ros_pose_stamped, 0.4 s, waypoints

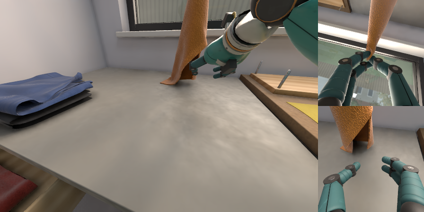R 568 -40 893, 79 16 -59, 20 -98 1, 50, tips 0 -34 146, 12 33 147, -12 33 147. L 692 24 1254, 71 -17 -69, 5 98 -20, 0, tips 0 3 144, 12 -8 148, -12 2 144. Base. Head 14 32. Camera 189 22 979, 83 21 -52, 25 -97 0
right_pose: {position: {x: 0.5679, y: -0.0399, z: 0.8930}, orientation: {x: -0.886, y: -0.093, z: -0.452, w: 0.040}}
right_gripper: {position: 0.0498}
right_thumb: {thumb_x: 0.0000, thumb_y: -0.0338, thumb_z: 0.1455}
right_index: {index_x: 0.0115, index_y: 0.0330, index_z: 0.1467}
right_middle: {middle_x: -0.0115, middle_y: 0.0331, middle_z: 0.1469}
left_pose: {position: {x: 0.6921, y: 0.0241, z: 1.2536}, orientation: {x: -0.016, y: 0.918, z: -0.100, w: 0.382}}
left_gripper: {position: 0.0000}
left_thumb: {thumb_x: 0.0000, thumb_y: 0.0025, thumb_z: 0.1445}
left_index: {index_x: 0.0115, index_y: -0.0082, index_z: 0.1475}
left_middle: {middle_x: -0.0115, middle_y: 0.0022, middle_z: 0.1442}
base: {forward: 0.0000, left: 0.0000, turn_left: 0.000}
head: {pan: 0.250, tilt: 0.550}

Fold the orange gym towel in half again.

right_pose: {position: {x: 0.5669, y: -0.0396, z: 0.8928}, orientation: {x: -0.886, y: -0.094, z: -0.452, w: 0.041}}
right_gripper: {position: 0.0499}
right_thumb: {thumb_x: 0.0000, thumb_y: -0.0345, thumb_z: 0.1455}
right_index: {index_x: 0.0115, index_y: 0.0333, index_z: 0.1466}
right_middle: {middle_x: -0.0115, middle_y: 0.0331, middle_z: 0.1468}
left_pose: {position: {x: 0.6920, y: 0.0249, z: 1.2538}, orientation: {x: -0.016, y: 0.918, z: -0.100, w: 0.383}}
left_gripper: {position: 0.0009}
left_thumb: {thumb_x: 0.0000, thumb_y: -0.0261, thumb_z: 0.1241}
left_index: {index_x: 0.0115, index_y: 0.0198, index_z: 0.1319}
left_middle: {middle_x: -0.0115, middle_y: 0.0208, middle_z: 0.1327}
base: {forward: 0.0000, left: -0.0001, turn_left: -0.001}
head: {pan: 0.252, tilt: 0.549}
